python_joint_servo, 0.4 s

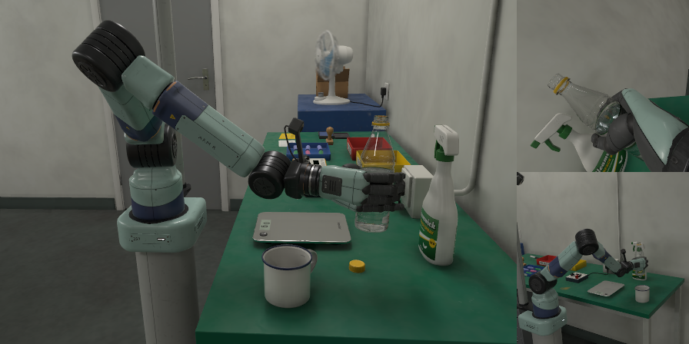R joints -8 51 56 109 -26 -40 65, 337 572 191, -35 93 -6, 93 36 3, 27, tips 14 17 123, 21 59 124, 4 58 123, -12 57 122, -28 89 109. Camera 1115 395 435, -95 -10 -29, -9 100 -3
arm.servo_j([-0.133, 0.887, 0.973, 1.899, -0.459, -0.691, 1.128])
arm.gripper.move(0.027)
arm.move_thumb(0.014, 0.017, 0.123)
arm.move_index(0.021, 0.059, 0.124)
arm.move_middle(0.004, 0.058, 0.123)
arm.move_ring(-0.012, 0.057, 0.122)
arm.move_little(-0.028, 0.089, 0.109)

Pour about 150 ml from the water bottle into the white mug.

arm.servo_j([0.224, 0.841, 1.089, 1.946, -0.825, -0.502, 1.307])
arm.gripper.move(0.012)
arm.move_thumb(0.017, 0.025, 0.123)
arm.move_index(0.021, 0.053, 0.122)
